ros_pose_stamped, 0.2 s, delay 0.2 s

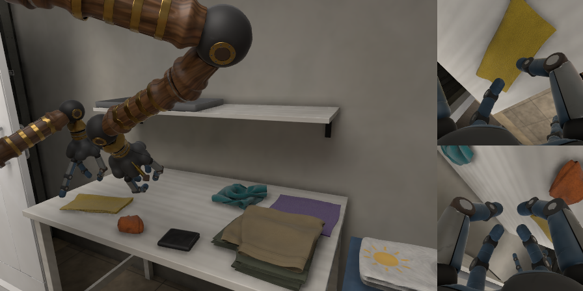R 554 -169 197, 67 16 -73, -32 94 -9, 40, tips 0 -30 179, 30 0 179, 0 30 179, -30 0 179. L 585 135 148, 26 11 -96, 5 -99 -10, 36, tips 0 28 179, 146 0 157, 0 -28 179, -146 0 158. Base. Camera -153 -836 545, 85 46 -25, 47 -88 -3
right_pose: {position: {x: 0.5541, y: -0.1693, z: 0.1969}, orientation: {x: -0.165, y: 0.915, z: 0.018, w: 0.368}}
right_gripper: {position: 0.0404}
right_thumb: {thumb_x: 0.0000, thumb_y: -0.0300, thumb_z: 0.1789}
right_index: {index_x: 0.0296, index_y: 0.0000, index_z: 0.1788}
right_middle: {middle_x: 0.0003, middle_y: 0.0300, middle_z: 0.1790}
right_ring: {ring_x: -0.0296, ring_y: 0.0002, ring_z: 0.1790}
left_pose: {position: {x: 0.5850, y: 0.1353, z: 0.1480}, orientation: {x: -0.990, y: -0.019, z: -0.130, w: 0.051}}
left_gripper: {position: 0.0358}
left_thumb: {thumb_x: 0.0000, thumb_y: 0.0277, thumb_z: 0.1788}
left_index: {index_x: 0.1459, index_y: 0.0000, index_z: 0.1573}
left_middle: {middle_x: 0.0001, middle_y: -0.0277, middle_z: 0.1789}
left_ring: {ring_x: -0.1457, ring_y: -0.0003, ring_z: 0.1577}
base: {forward: 0.0000, left: 0.0000, turn_left: 0.000}

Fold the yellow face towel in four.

right_pose: {position: {x: 0.5647, y: -0.1799, z: 0.1965}, orientation: {x: -0.131, y: 0.920, z: 0.034, w: 0.368}}
right_gripper: {position: 0.0407}
right_thumb: {thumb_x: 0.0000, thumb_y: -0.0302, thumb_z: 0.1789}
right_index: {index_x: 0.0298, index_y: 0.0000, index_z: 0.1788}
right_middle: {middle_x: 0.0003, middle_y: 0.0301, middle_z: 0.1790}
right_ring: {ring_x: -0.0298, ring_y: 0.0003, ring_z: 0.1789}
left_pose: {position: {x: 0.5940, y: 0.1214, z: 0.1444}, orientation: {x: -0.992, y: -0.036, z: -0.111, w: 0.046}}
left_gripper: {position: 0.0363}
left_thumb: {thumb_x: 0.0000, thumb_y: 0.0279, thumb_z: 0.1789}
left_index: {index_x: 0.1464, index_y: 0.0000, index_z: 0.1572}
left_middle: {middle_x: 0.0001, middle_y: -0.0282, middle_z: 0.1794}
left_ring: {ring_x: -0.1459, ring_y: -0.0004, ring_z: 0.1575}
base: {forward: -0.0002, left: 0.0001, turn_left: 0.000}
